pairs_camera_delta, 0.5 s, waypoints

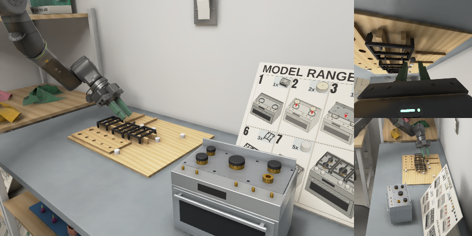R -188 -13 1011, 66 75 -1, 41 -35 85, 27. Base. Camera 393, -4 -93 -36

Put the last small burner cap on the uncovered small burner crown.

position x=+24 y=+26 z=-1 | base forward=+0 left=+0 turn_left=+0.0
